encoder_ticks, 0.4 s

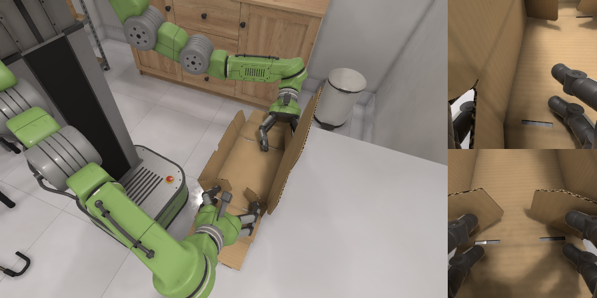R joints 8 27 43 19 99 -126 37, 607 -67 817, -9 81 -58, 99 10 0, 82, tips 18 -49 146, 18 48 146, -18 49 147, -18 -49 147. L joints 20 17 37 39 104 -115 33, 630 156 814, 27 -87 -41, -96 -25 -11, 54, tips 18 35 147, 18 -35 146, -18 -36 147, -18 36 147. Torso joints 580. Base. Camera 716 -317 1383, -30 53 -79, 86 52 2
2133,2361,2542,2268,3172,611,2473,82,18,-49,146,18,48,146,-18,49,147,-18,-49,147,2278,2244,2468,2491,3230,739,2424,54,18,35,147,18,-35,146,-18,-36,147,-18,36,147,580,0,0,2048

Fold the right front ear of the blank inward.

2091,2347,2545,2286,3145,663,2476,93,18,-54,146,18,55,146,-18,52,146,-18,-52,147,2275,2237,2450,2496,3208,762,2384,39,18,35,147,18,-29,146,-18,-35,147,-18,40,149,579,0,0,2048
